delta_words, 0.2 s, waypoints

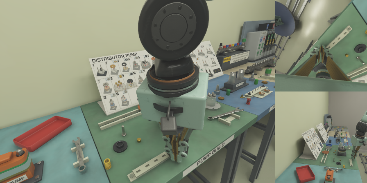R 84 312 285, 11 97 21, -89 0 46, 3. Base. Camera 344, -3 37 93, 100 9 0

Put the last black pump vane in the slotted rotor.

R right 4 up 71 away 10 ccw 1 close 3 B500500500
